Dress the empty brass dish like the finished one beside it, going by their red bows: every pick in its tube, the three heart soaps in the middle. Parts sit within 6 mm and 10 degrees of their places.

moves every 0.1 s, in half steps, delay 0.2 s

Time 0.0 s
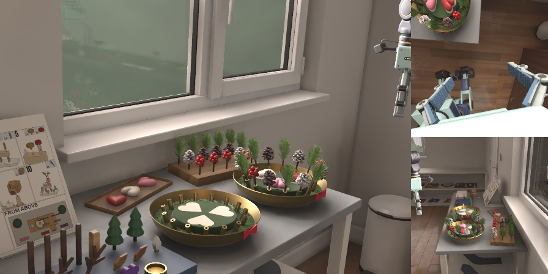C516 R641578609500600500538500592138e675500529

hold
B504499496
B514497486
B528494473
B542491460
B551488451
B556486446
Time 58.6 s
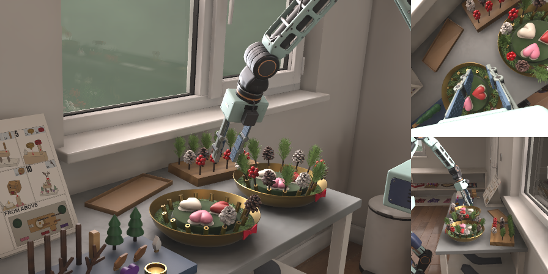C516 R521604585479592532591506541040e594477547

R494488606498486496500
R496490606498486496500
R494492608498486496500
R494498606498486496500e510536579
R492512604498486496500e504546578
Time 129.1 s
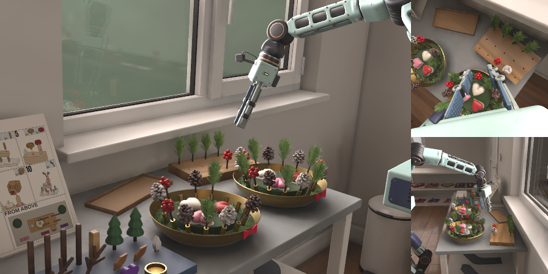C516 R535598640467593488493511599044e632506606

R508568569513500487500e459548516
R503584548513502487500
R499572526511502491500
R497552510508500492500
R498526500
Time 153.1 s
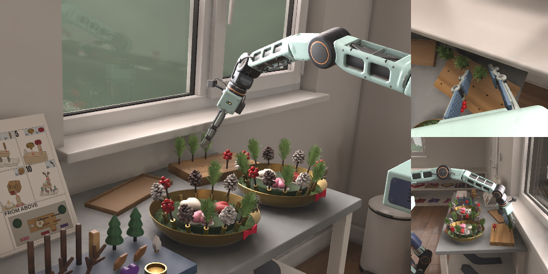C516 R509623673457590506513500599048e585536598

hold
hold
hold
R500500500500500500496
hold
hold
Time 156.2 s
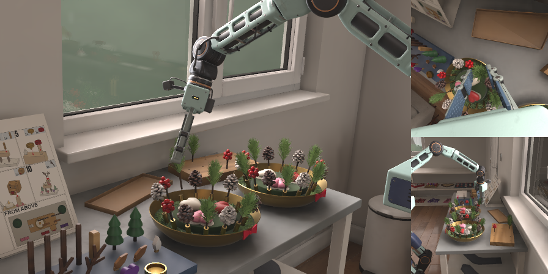C516 R489609580475594475497525597038e571502555

hold
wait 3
R494504500
R490508499
R494512498e498508506
R498510498e500504506
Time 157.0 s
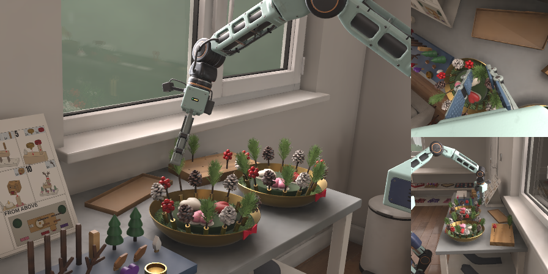C516 R488609579475594475497525597038e571503555

R502506500e500502502
R502508498e500502500
R502508498e498502500
R502508498e498502500
R502510498e498502502
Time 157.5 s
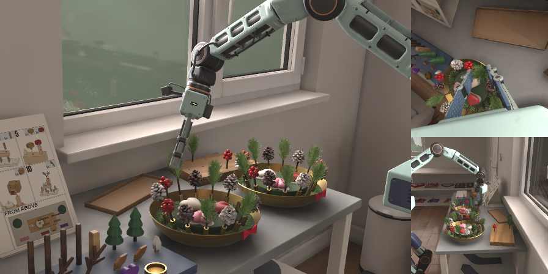C516 R488611579475593475497525597038e570504555

R502510498500500498500e500502502
hold
hold
R500502500
R498492502
R498486504
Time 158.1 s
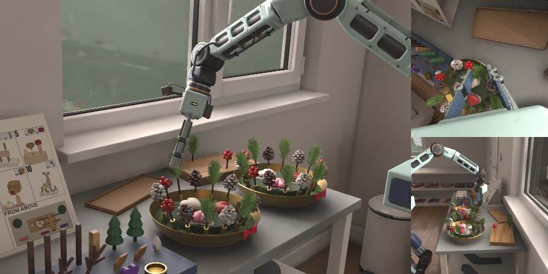C516 R488611579475594475498525597038e570504556

R498484504
R498490502
hold
hold
hold
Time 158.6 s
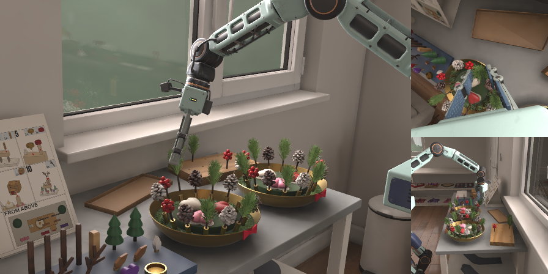C516 R487609579475594475498525597038e570504555

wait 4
R502506498
R504512496502500502500
R502512496
R502506496
hold
hold
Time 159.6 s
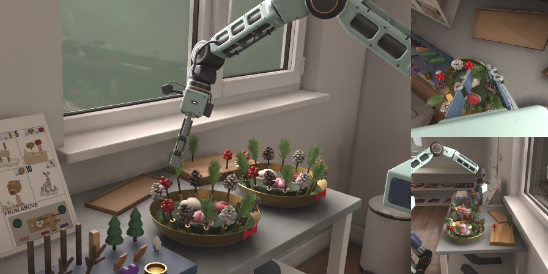C516 R488611579474594476497524597038e570503555

hold
R500504500498500500500
R500506500
R500508500
R500506498
hold
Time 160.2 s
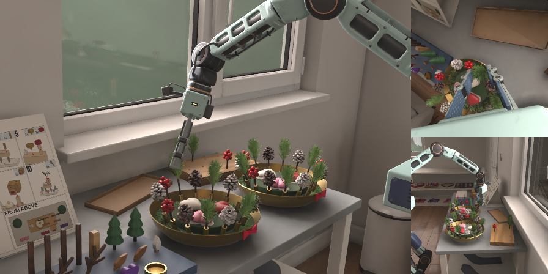C516 R488612579474593475497525597038e570504555

hold
R500500500
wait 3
R502510498
R504520496
R504522494
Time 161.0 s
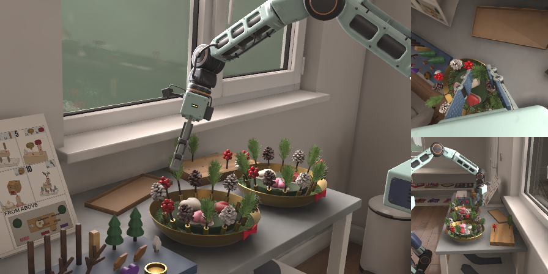C516 R488613578474593475497525597038e570504555

R504518494500500500511
R502510496
R500504500
hold
hold
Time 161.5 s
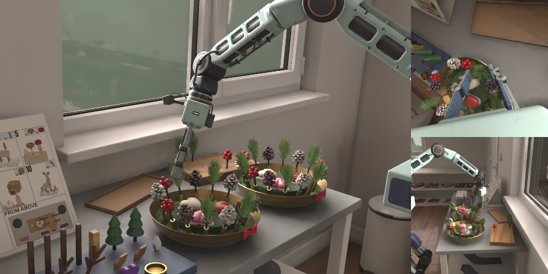C516 R489617577474593475497525597049e569505555

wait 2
R502482504
R501462510
R503438524502504502500
R506426542506506502500
R512440569508508502500e521478513
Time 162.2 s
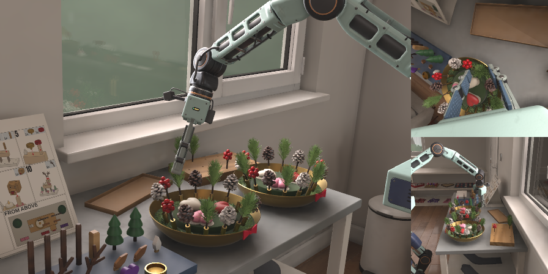C516 R489613578474593475497525597049e570503555

R513466589508510502500e514496529
R514490601508510502500e508508537
R514502601508510502500e502516538
R514510603508510502500e500522538
R514512601510510503500e502524538
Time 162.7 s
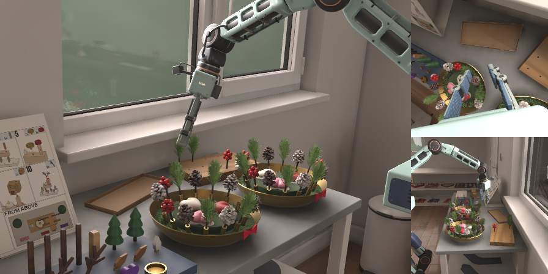C516 R492601598470594484505519598049e575499560

R514510601510510503500
R514510603510512505500
R514510603510512505500
R514510601510510503500
R514510601510510503500
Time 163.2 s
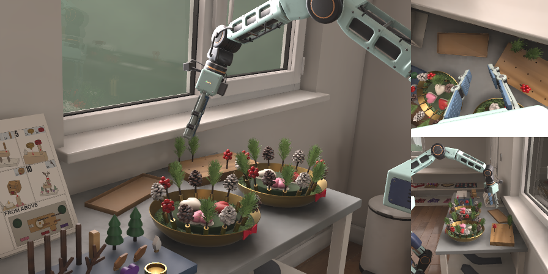C516 R496603626467594494514511598049e575507571

R514512601508510504500
R514516601510510505500
R513520595510510503500
R504526564508508502500
R500530538506506502500
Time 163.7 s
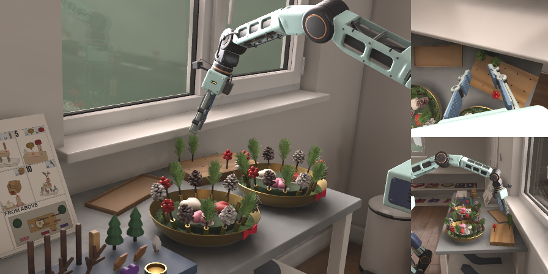C516 R500606654465593505523504597049e577520583

R497520514
hold
hold
hold
hold
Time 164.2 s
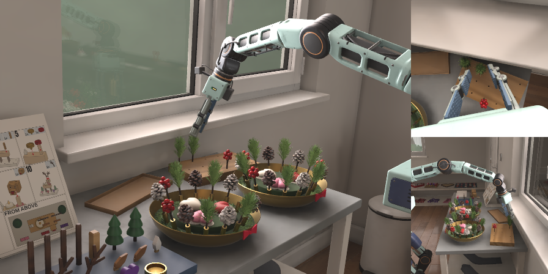C516 R501612664464593510527500596049e577528588

hold
R498512500e504504506
R494524500500502500500
R492538504
R492546502
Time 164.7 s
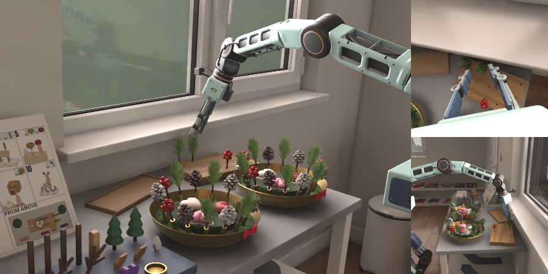C516 R500613663464593510527500596049e577528588

R494542502
R494530502
R496514502
hold
hold
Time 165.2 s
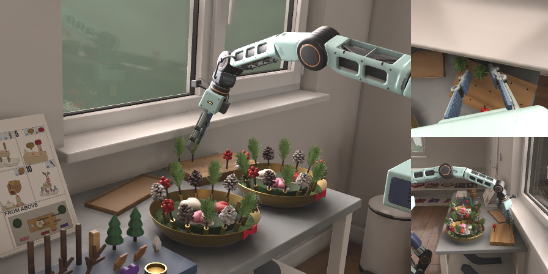C516 R498623664464593510528500596049e576536590

R498498500500500500486
hold
hold
hold
hold
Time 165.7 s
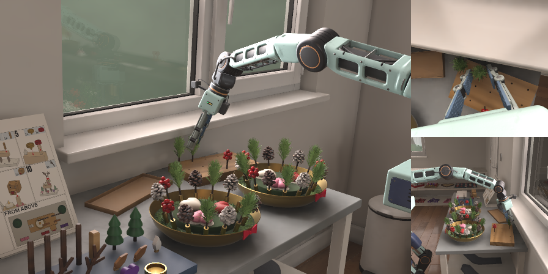C516 R498623664464593510528500596039e576537590

hold
R500500500500500500496
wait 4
R502482498
R502458498
R502426494498498502500
R507408488498496504500
R516406471498496506500e519404477
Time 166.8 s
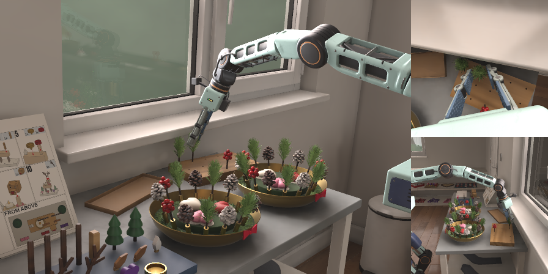C516 R498617663464593510528500596039e577531589

R527414447496496506500
R536438426496494506500
R539462410496494506500
R544482402494494506500
R548494399494494506500
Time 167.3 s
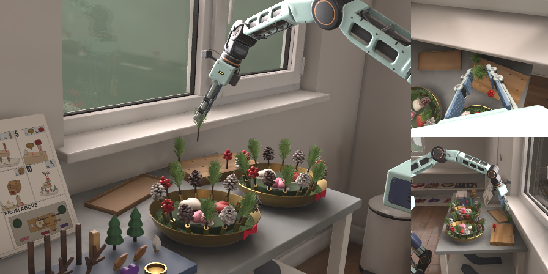C516 R504596653458590507524504597039e582507580

R548504401494494506500e548432463
R546506400494494506500e550442469
R546506400494494506500e550448469
R546506400494494506500e550456471
R546506400494494506500e550460473
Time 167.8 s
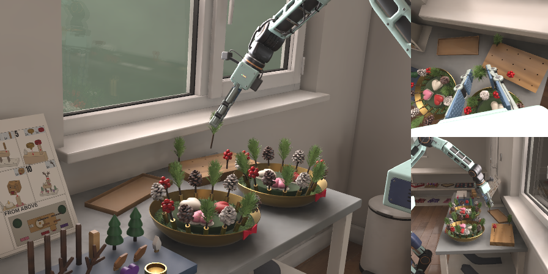C516 R518595623451587501518509598039e598482566

R546504400496494506500e550462473
R546504402496492506500
R546506400494492506500
R546508400494494506500
R542514400496494508500
